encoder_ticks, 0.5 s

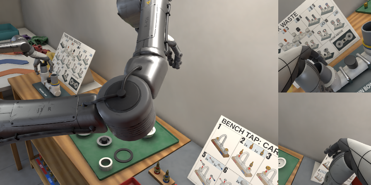R joints 88 54 -47 89 -111 95 -131, 668 -141 489, 0 0 -100, 100 0 0, 104, tips 9 -10 133, 25 112 135, 7 113 135, -11 113 131. L joints -25 68 20 94 73 -50 -3, 404 747 109, -2 0 -100, -99 -14 2, 61, tips 12 -12 134, 25 -89 136, 7 -89 136, -11 -43 70. Torso joints 846. Base. Camera 239 -785 843, 42 75 -51, 88 -46 5
3052,2661,1509,3060,783,3126,554,104,9,-10,133,25,112,135,7,113,135,-11,113,131,1766,2818,2273,3123,2873,1475,2014,61,12,-12,134,25,-89,136,7,-89,136,-11,-43,70,846,0,0,2048

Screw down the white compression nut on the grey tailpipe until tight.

3052,2661,1508,3061,782,3126,555,104,9,-10,133,25,112,135,7,113,135,-11,113,131,1897,2666,2221,3206,2305,1131,2798,61,12,-12,134,26,-90,135,7,-90,136,-11,-44,71,847,0,0,2048
